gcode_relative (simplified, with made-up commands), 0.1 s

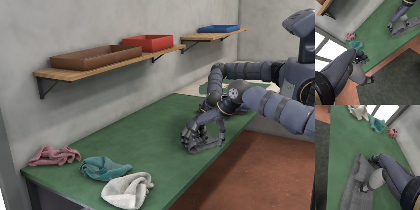R 497 -46 23, 0 0 -100, 92 40 0, 88, tips 15 -4 124, 21 98 125, 4 98 125, -13 98 122, -27 97 106. L 459 288 193, 0 0 -100, -82 58 0, 52, tips 15 -13 124, 21 -80 125, 4 -80 125, -13 -81 122, -27 -83 109. Base. Camera 548 1229 647, 9 -94 -32, -100 -7 -5

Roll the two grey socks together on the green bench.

T1 G91 G1 X0.0 Y-0.1 Z0.5 A0.1 B-0.2 C0.2 S71.1
T1 M100 (thumb) 0.0 1.3 0.0
T1 M100 (index) 0.0 -1.7 0.0
T1 M100 (middle) 0.0 -2.0 0.0
T2 G91 G1 X0.0 Y0.0 Z0.0 A0.0 B0.0 C0.0 S51.9
